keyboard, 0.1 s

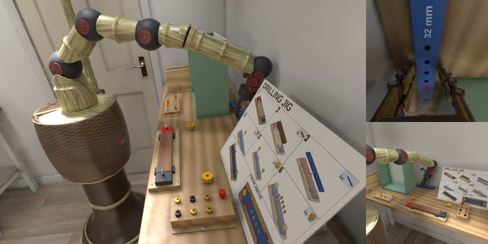R 229 459 886, -8 87 50, -99 -1 -13, 46. Base. Camera 488, -6 47 88, 99 12 0

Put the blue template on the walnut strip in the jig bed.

> a1 r1 x16
